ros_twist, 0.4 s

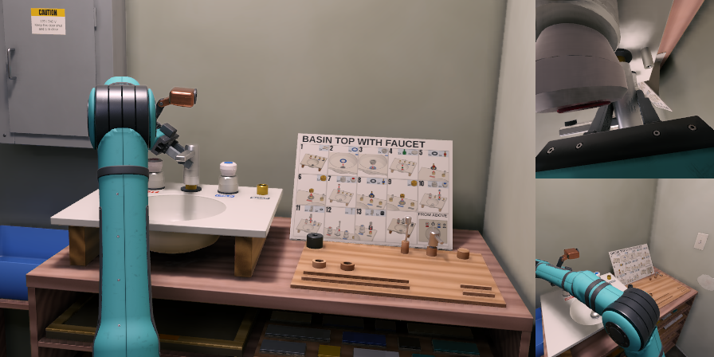R 787 -25 1016, -17 -82 -54, 98 -20 0, 40. Base. Camera -841 -192 1328, 98 -2 -21, -2 -100 3

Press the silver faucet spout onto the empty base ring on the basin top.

twist: {linear: {x: 0.000, y: 0.001, z: -0.021}, angular: {x: 0.00, y: 0.00, z: 0.00}}
gripper: {position: 0.028}
cmd_vel: {linear: {x: 0.000, y: 0.000}, angular: {z: 0.000}}
